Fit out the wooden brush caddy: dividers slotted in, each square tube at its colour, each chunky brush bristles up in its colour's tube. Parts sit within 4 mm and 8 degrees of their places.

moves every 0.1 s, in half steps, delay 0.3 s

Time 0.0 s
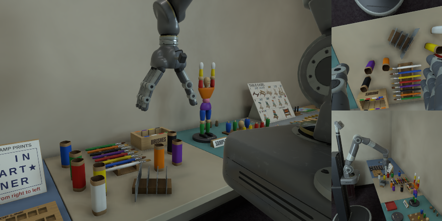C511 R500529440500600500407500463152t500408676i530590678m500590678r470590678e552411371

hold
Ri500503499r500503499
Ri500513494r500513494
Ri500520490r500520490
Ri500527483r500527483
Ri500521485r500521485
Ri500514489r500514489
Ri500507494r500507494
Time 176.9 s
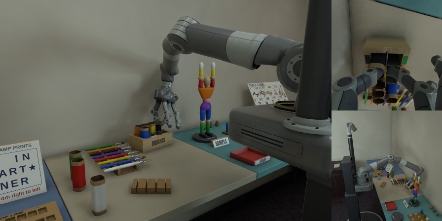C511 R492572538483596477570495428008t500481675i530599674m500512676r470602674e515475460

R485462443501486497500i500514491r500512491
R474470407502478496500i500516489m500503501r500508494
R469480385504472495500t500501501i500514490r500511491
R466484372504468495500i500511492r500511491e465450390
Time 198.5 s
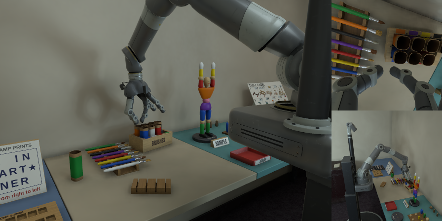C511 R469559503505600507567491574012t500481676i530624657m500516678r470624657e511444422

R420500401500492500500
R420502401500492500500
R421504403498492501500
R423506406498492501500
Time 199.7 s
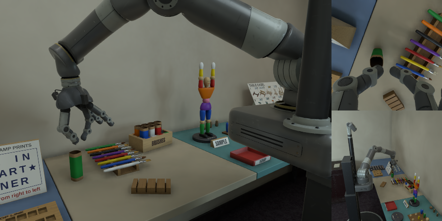C511 R423561446505600507554491584012t500481676i530624657m500516678r470624657e500456396

R498528501500498500500
R498540501500496500500
R500542500
R501538502
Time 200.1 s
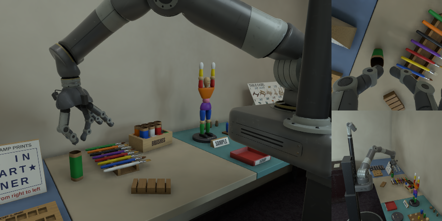C511 R423562445504600507554492584012t500481676i530624657m500516678r470624657e500457396

R501530502
R500516500
hold
hold
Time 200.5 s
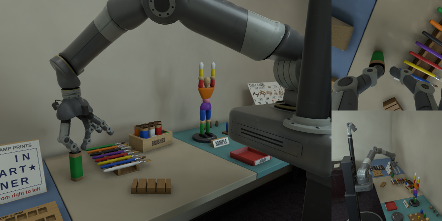C511 R423571446505600507552491585012t500481676i530624657m500516678r470624657e498461397

hold
Rt500504500m500496500
Rt500505500
Rt500505500m500496500
Rt500505500m500495500
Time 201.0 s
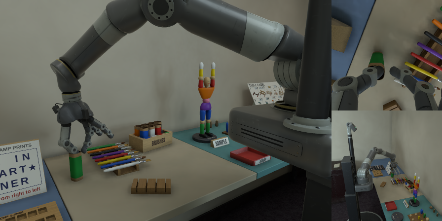C511 R423573446504600507552492585012t500481676i530624657m500516678r470624657e498462397

Rt500505500
Rt500505500m500495500
Rt500503499i500499501m500496498r500500501
Rt500507496i500494505m500488494r500497503
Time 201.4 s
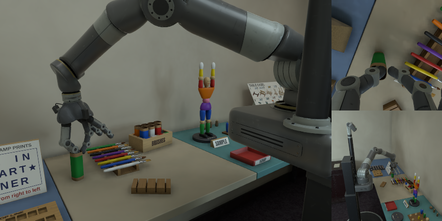C511 R423573445504600507552492585003t500486676i530624657m500512678r470624657e498462397

Rt500511494i500493506m500481490r500493506
Rt500512494i500492506r500493506
Rt500512494i500492506m500481491r500492506
Ri500492506r500492506
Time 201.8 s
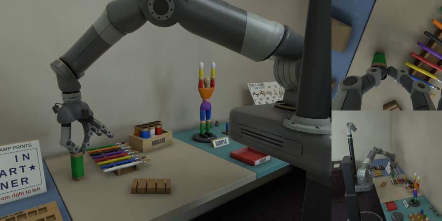C511 R423573446504600507552492585000t500489676i530623659m500509678r470624657e498462397

R501496502i500492505r500492506
R506482506i500492505r500492505
R514466515i500492505r500492505
R533454541500502500500i500492505r500492505
